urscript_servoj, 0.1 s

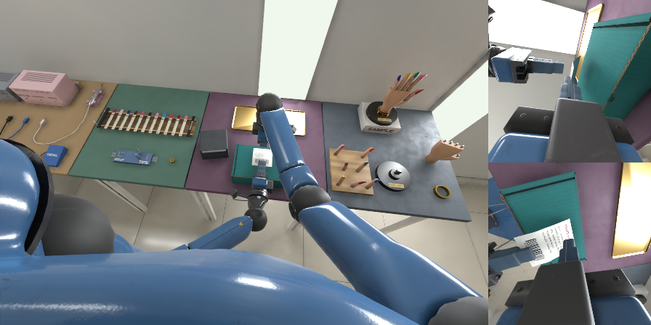R joints -28 36 63 -1 -96 -68, 586 52 155, 5 1 -100, 99 11 5, 0. L joints -44 -10 89 -87 -48 6, 500 41 140, 98 8 -17, -17 -2 -99, 0. Torso joints 775. Base. Camera 94 15 883, 47 11 -88, 23 -97 0
servoj([-0.4926, 0.6253, 1.0958, -0.0175, -1.6728, -1.1894]) # right
rq_move(255) # right
servoj([-0.7651, -0.1725, 1.5523, -1.5099, -0.8334, 0.1088]) # left
rq_move(254) # left
set_torso([0.775])
set_base([0.000, 0.000, 0.0000])

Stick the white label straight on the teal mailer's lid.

servoj([-0.7634, -0.1730, 1.5531, -1.5100, -0.8313, 0.1086]) # left
rq_move(255) # left
